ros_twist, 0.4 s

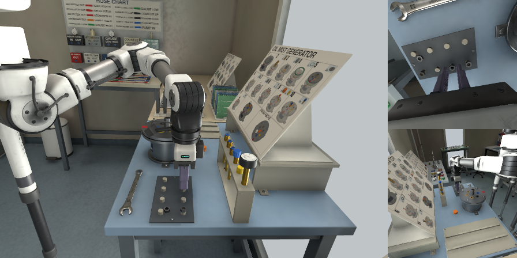R 600 -129 886, 0 0 -100, 22 97 0, 21. Camera 485 -579 1237, 26 88 -40, 96 -26 5

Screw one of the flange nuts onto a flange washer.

twist: {linear: {x: 0.000, y: 0.000, z: -0.016}, angular: {x: 0.00, y: 0.00, z: 0.00}}
gripper: {position: 0.021}
